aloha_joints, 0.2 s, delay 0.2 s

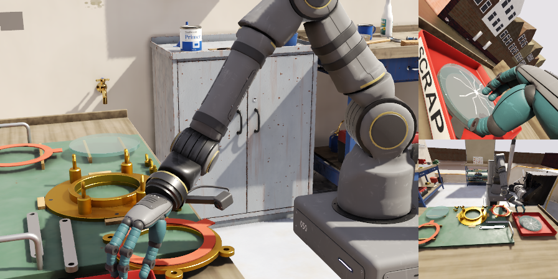R joints 15 25 19 122 120 34 -153, 527 139 64, 33 28 -90, 68 58 43, 40, tips 13 12 104, 18 65 106, 3 65 105. Torso joints 530. Base. Camera 636 885 476, -27 -92 -29, -96 29 -1
[0.265, 0.438, 0.335, 2.129, 2.098, 0.592, -2.662, 0.49, 0.013, 0.012, 0.104, 0.018, 0.065, 0.106, 0.003, 0.065, 0.105, 0.530, 0.000, 0.000, 0.000]

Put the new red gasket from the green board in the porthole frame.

[0.258, 0.160, 0.328, 2.064, 1.221, 0.474, -1.668, 0.47, 0.013, 0.013, 0.104, 0.018, 0.064, 0.106, 0.003, 0.065, 0.105, 0.529, 0.000, 0.000, 0.000]
